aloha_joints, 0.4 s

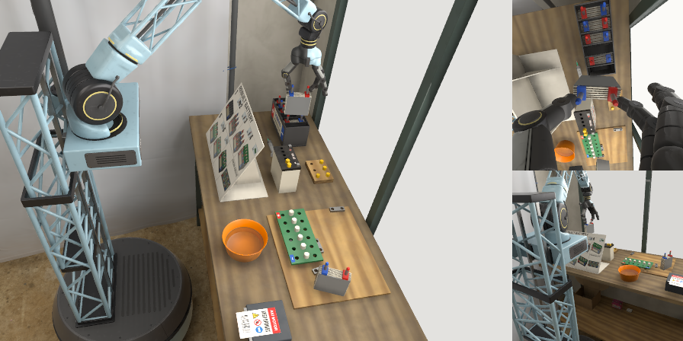R joints -21 44 0 81 0 55 33, 794 276 317, 1 0 -100, 98 -20 1, 67, tips 0 -47 176, 30 94 176, 0 43 178, -30 95 176. Torso joints 657. Base. Camera 257 -1061 1168, 20 70 -68, 98 -21 8
[-0.363, 0.776, -0.003, 1.406, -0.002, 0.954, 0.568, 0.44, 0.000, -0.047, 0.176, 0.030, 0.094, 0.176, 0.000, 0.043, 0.178, -0.030, 0.095, 0.176, 0.657, 0.000, 0.000, 0.000]

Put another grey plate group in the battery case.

[-0.419, 0.889, 0.040, 1.228, -0.037, 1.019, 0.489, 0.34, 0.000, -0.020, 0.170, 0.030, 0.094, 0.176, 0.000, 0.005, 0.167, -0.030, 0.095, 0.176, 0.657, 0.000, 0.000, 0.000]
